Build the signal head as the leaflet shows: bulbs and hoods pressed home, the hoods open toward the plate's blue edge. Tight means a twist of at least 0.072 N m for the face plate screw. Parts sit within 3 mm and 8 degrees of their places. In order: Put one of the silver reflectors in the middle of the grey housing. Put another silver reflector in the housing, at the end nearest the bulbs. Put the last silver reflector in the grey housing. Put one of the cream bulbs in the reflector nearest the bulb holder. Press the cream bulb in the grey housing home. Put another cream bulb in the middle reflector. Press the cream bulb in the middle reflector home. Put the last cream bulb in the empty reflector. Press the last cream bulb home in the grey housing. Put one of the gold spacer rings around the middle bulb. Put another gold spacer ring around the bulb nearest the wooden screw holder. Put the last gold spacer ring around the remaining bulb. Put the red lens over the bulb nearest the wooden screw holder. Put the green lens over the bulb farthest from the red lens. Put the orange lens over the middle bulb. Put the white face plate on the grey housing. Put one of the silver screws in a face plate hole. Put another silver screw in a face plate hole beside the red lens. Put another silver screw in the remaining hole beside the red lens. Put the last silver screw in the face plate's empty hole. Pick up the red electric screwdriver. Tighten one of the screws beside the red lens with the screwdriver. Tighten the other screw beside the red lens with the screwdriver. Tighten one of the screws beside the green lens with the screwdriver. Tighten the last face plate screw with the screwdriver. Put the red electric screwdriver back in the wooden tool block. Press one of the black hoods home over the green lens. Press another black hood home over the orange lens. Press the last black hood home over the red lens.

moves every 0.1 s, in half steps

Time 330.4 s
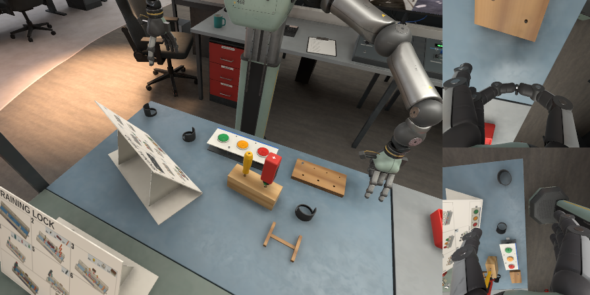C547 R440609484500600500545500589126t500428645i523571647m500571647r477571647e410518549 L647674376500600500526500596002t500512629i523419644m500492630r477419644e643573444

hold
hold
hold
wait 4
L479494511500516500500
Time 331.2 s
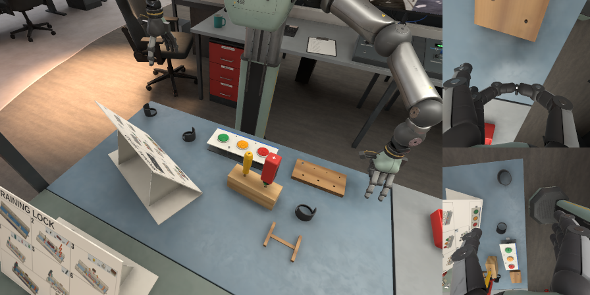C547 R440609484500600500545500589126t500428645i523571647m500571647r477571647e410518549 L647674376500600500528500596002t500512629i523419644m500492630r477422645e643573443

L458490520500534500500
L438486530498554501500
L426484537497570499500
L419484540499582498500
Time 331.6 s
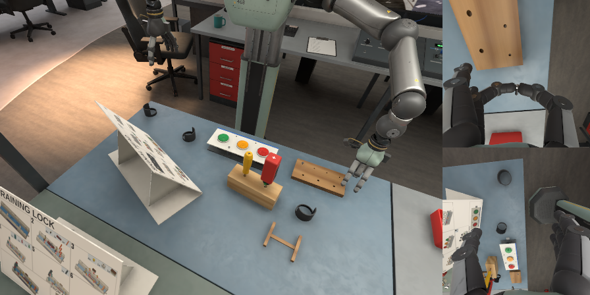C547 R440609484500600500545500589126t500428645i523571647m500571647r477571647e410518549 L632672383500600499567500574002t500512629i523419644m500492630r477422645e650570448

L419484537500588500500
L422486533500592500500
L424486534500594500500
L429486533500594500500
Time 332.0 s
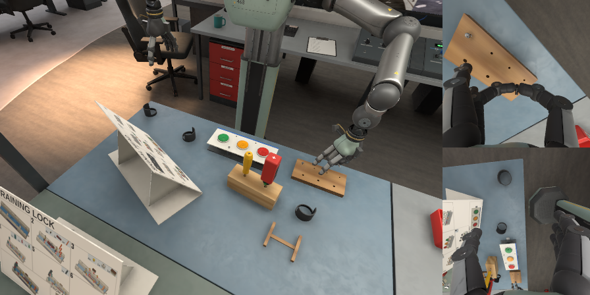C547 R440609484500600500545500589126t500428645i523571647m500571647r477571647e410518548 L615669390500600500599500512002t500512629i523419644m500492630r477422645e651569448

L430486532500594500500e487492487
L432488531500594500500
L434488530500592500500
L435488532500592500500
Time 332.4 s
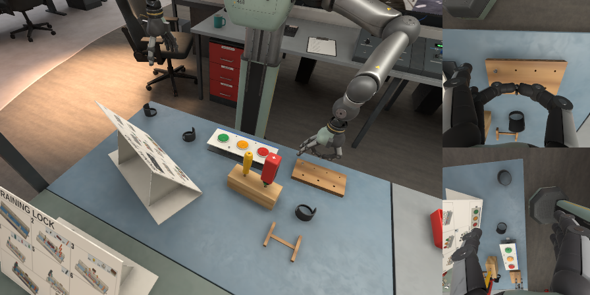C547 R440609484500600500545500589126t500428645i523571647m500571647r477571647e410518548 L602667396500600500587500451002t500512629i523419644m500492630r477422645e648568446

L437488531500592500500
L436488529498594501500
L436488529497594499500
L435488532499592498500
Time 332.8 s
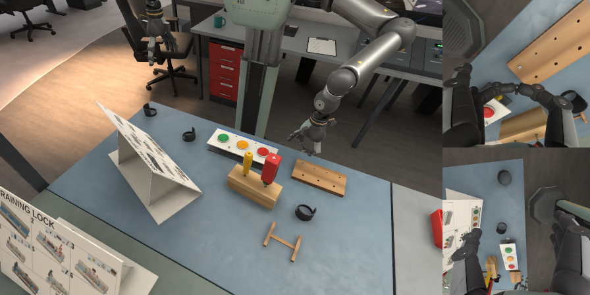C547 R440609484500600500545500589126t500428645i523571647m500571647r477571647e410518549 L586665403500600500525500403002t500512629i523419644m500492630r477422645e644568442

L432488531500592500500e460488471
L432488531500592500500e456480469
L432486531500594500500e457490473
L429488533500594500500e447484469
